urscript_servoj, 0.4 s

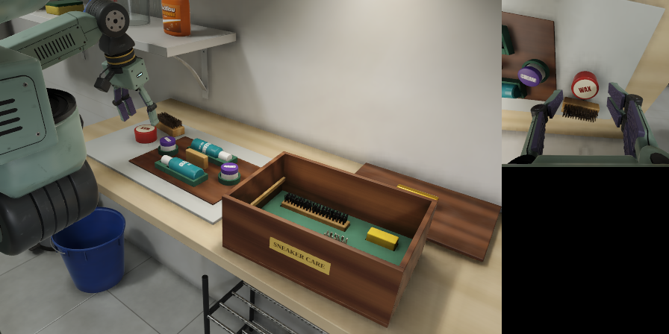R joints -94 90 73 104 90 94 162, 635 340 77, 24 3 -97, -14 99 0, 75. Torso joints 600. Base. Camera 72 -437 462, 69 53 -49, 62 -79 3
servoj([-1.6464, 1.5680, 1.2655, 1.8233, 1.5722, 1.6368, 2.8280])
rq_move(96)
set_torso([0.600])
set_base([0.000, 0.000, 0.0000])

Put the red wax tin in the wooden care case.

servoj([-1.6435, 1.5516, 1.2879, 1.8267, 1.5941, 1.6194, 2.8263])
rq_move(94)
